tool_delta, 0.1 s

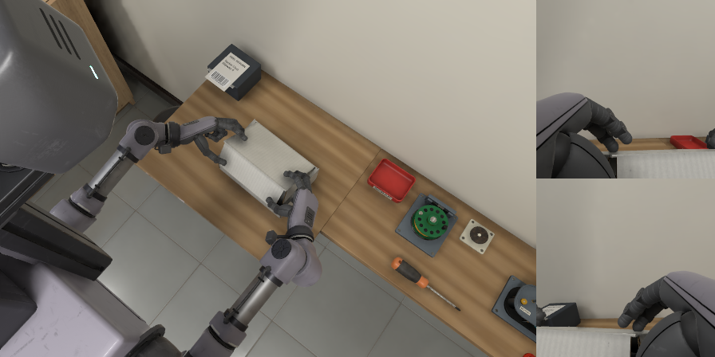R 45 998 360, -48 59 65, 61 -30 73, 65, tips 16 7 124, 24 83 126, 5 90 125, -11 41 62, -27 39 56. L -82 997 466, 72 59 -37, -62 30 -73, 67, tips 16 -9 125, 24 -90 126, 5 -91 125, -11 -41 62, -27 -38 56. Base. Camera 1132, 1 93 36, 100 -1 0

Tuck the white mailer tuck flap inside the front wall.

R500503500505500508499t500500500i500502500m500500500r500500500l500500500 L499497501495499493501t500501500i500498500m500498500r500499500l500500500 B500500500
